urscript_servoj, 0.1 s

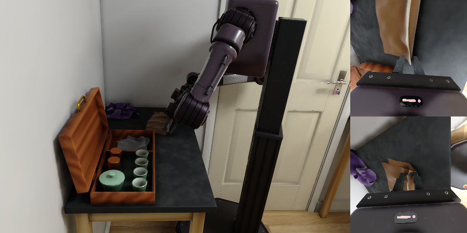R joints -27 17 -24 119 11 -63 99, 364 -129 27, 42 8 -90, -89 -16 -43, 24. L joints 18 39 -83 116 19 -81 -15, 327 73 26, 42 8 -91, -89 -15 -42, 24. Torso joints 836. Base. Camera -9 1132 600, 25 -87 -41, -95 -30 6
servoj([-0.4708, 0.3037, -0.4220, 2.0801, 0.1863, -1.1015, 1.7357]) # right
rq_move(200) # right
servoj([0.3131, 0.6734, -1.4445, 2.0320, 0.3229, -1.4208, -0.2593]) # left
rq_move(200) # left
set_torso([0.836])
set_base([0.000, 0.000, 0.0000])

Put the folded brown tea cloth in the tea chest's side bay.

servoj([-0.4742, 0.3069, -0.4234, 2.0858, 0.1893, -1.1028, 1.7354]) # right
servoj([0.3165, 0.6749, -1.4482, 2.0363, 0.3243, -1.4246, -0.2574]) # left
set_base([0.000, 0.000, -0.0006])
